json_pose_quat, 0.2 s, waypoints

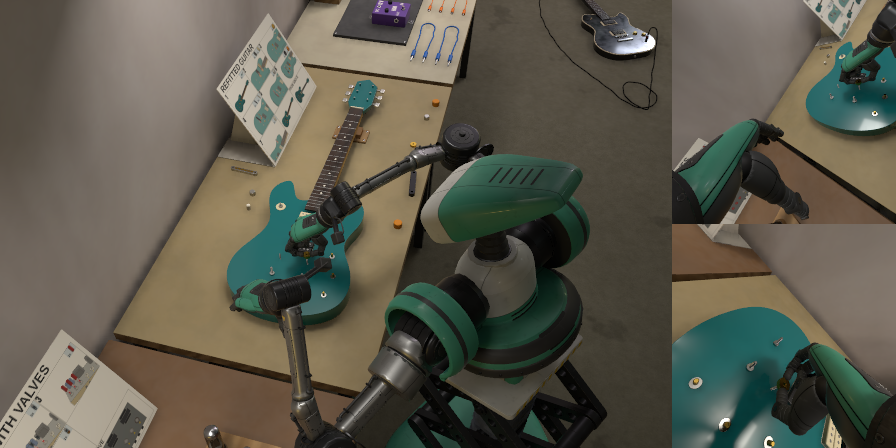R 521 154 74, 1 -1 -100, 71 71 0, 5, tips 18 32 106, 18 61 108, 6 45 66, -10 41 58, -21 41 53. L 337 415 258, 0 0 -100, -100 0 0, 96, tips 15 12 123, 21 -106 124, 4 -106 125, -13 -107 122, -28 -104 102. Base. Camera -354 846 1400, 50 -46 -74, -70 -72 -3
{"right": {"position": [0.521, 0.154, 0.074], "rotation": [0.005, 0.383, 0.924, -0.005], "gripper": 0.005, "thumb": [0.018, 0.032, 0.106], "index": [0.018, 0.061, 0.108], "middle": [0.006, 0.045, 0.066], "ring": [-0.010, 0.041, 0.058], "little": [-0.021, 0.041, 0.053]}, "left": {"position": [0.337, 0.415, 0.258], "rotation": [0.000, 0.707, -0.707, 0.000], "gripper": 0.096, "thumb": [0.015, 0.012, 0.123], "index": [0.021, -0.106, 0.124], "middle": [0.004, -0.106, 0.125], "ring": [-0.013, -0.107, 0.122], "little": [-0.028, -0.104, 0.102]}, "base": [0.000, 0.000, 0.000]}

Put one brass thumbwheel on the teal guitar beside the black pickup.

{"right": {"position": [0.520, 0.153, 0.066], "gripper": 0.002, "thumb": [0.017, 0.033, 0.106], "index": [0.019, 0.056, 0.106], "ring": [-0.011, 0.042, 0.058]}, "left": {"position": [0.337, 0.416, 0.259]}, "base": [0.000, 0.000, -0.001]}
